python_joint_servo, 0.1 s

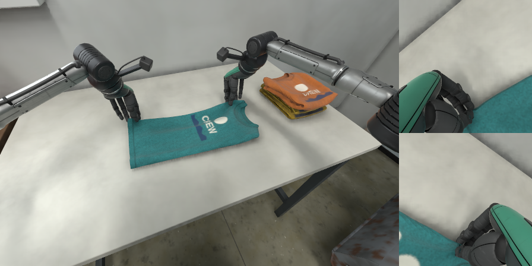R joints 94 31 -83 62 80 -66 21, 673 -155 43, -26 4 -96, 94 23 -24, 0, tips 15 38 126, 21 53 126, 4 52 126, -12 48 122, -28 49 110. L joints 79 43 -66 93 57 -83 61, 595 168 44, -22 -14 -96, -94 -22 25, 0, tips 16 -44 122, 21 -56 125, 4 -55 124, -12 -51 121, -28 -53 109. Torso joints 182. Base. Head -4 36. Camera 175 -6 424, 67 -6 -74, -7 -100 1
right.servo_j([1.642, 0.540, -1.449, 1.090, 1.401, -1.158, 0.358])
right.gripper.move(0.000)
right.move_thumb(0.015, 0.038, 0.126)
right.move_index(0.021, 0.053, 0.126)
right.move_middle(0.004, 0.052, 0.126)
right.move_ring(-0.012, 0.048, 0.122)
right.move_little(-0.028, 0.049, 0.110)
left.servo_j([1.382, 0.748, -1.151, 1.625, 0.994, -1.453, 1.058])
left.gripper.move(0.000)
left.move_thumb(0.016, -0.044, 0.122)
left.move_index(0.021, -0.056, 0.125)
left.move_middle(0.004, -0.055, 0.124)
left.move_ring(-0.012, -0.051, 0.121)
left.move_little(-0.028, -0.053, 0.109)
torso.move(0.182)
base.move(0.000, 0.000, 0.000)
head.move(-0.068, 0.630)

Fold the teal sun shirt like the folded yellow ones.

right.servo_j([1.639, 0.501, -1.449, 1.023, 1.404, -1.160, 0.329])
right.move_thumb(0.017, 0.063, 0.116)
right.move_index(0.020, 0.039, 0.121)
right.move_middle(0.005, 0.044, 0.123)
right.move_ring(-0.012, 0.047, 0.122)
left.servo_j([1.384, 0.725, -1.154, 1.578, 0.995, -1.445, 1.036])
left.move_thumb(0.017, -0.055, 0.117)
left.move_index(0.020, -0.046, 0.121)
left.move_middle(0.004, -0.052, 0.123)
left.move_ring(-0.012, -0.052, 0.121)
left.move_little(-0.027, -0.053, 0.109)
